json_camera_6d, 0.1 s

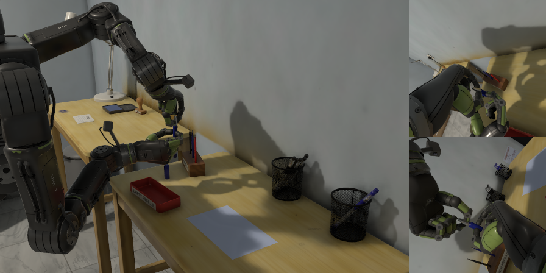R -78 -13 1263, 62 -47 62, 77 27 -57, 2, tips 18 33 107, 19 55 109, 6 45 63, -10 43 56, -22 42 51. L -86 -34 1256, 3 89 45, -35 43 -83, 1, tips 18 -34 106, 20 -55 108, 6 -45 62, -10 -42 56, -22 -42 51. Base. Camera 564, -2 -94 -33
{"right": {"position": [-0.078, -0.013, 1.263], "rotation": [-0.104, -0.838, -0.535, 0.774, 0.269, -0.573], "gripper": 0.002, "thumb": [0.018, 0.033, 0.107], "index": [0.019, 0.055, 0.109], "middle": [0.006, 0.045, 0.063], "ring": [-0.010, 0.043, 0.056], "little": [-0.022, 0.042, 0.051]}, "left": {"position": [-0.086, -0.034, 1.256], "rotation": [0.937, 0.134, -0.321, -0.347, 0.430, -0.834], "gripper": 0.001, "thumb": [0.018, -0.034, 0.106], "index": [0.020, -0.055, 0.108], "middle": [0.006, -0.045, 0.062], "ring": [-0.010, -0.042, 0.056], "little": [-0.022, -0.042, 0.051]}, "base": [0.000, 0.000, 0.000]}

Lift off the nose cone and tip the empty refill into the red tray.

{"right": {"position": [-0.076, -0.012, 1.263], "rotation": [-0.121, -0.843, -0.523, 0.691, 0.307, -0.654], "gripper": 0.000, "thumb": [0.018, 0.041, 0.104], "index": [0.020, 0.046, 0.102], "middle": [0.006, 0.045, 0.063], "ring": [-0.010, 0.043, 0.056], "little": [-0.021, 0.042, 0.051]}, "left": {"position": [-0.087, -0.034, 1.255], "rotation": [0.996, 0.037, -0.085, -0.093, 0.457, -0.885], "gripper": 0.000, "thumb": [0.018, -0.039, 0.104], "index": [0.020, -0.048, 0.104], "middle": [0.006, -0.045, 0.062], "ring": [-0.010, -0.042, 0.056], "little": [-0.022, -0.042, 0.051]}, "base": [0.000, 0.000, 0.000]}
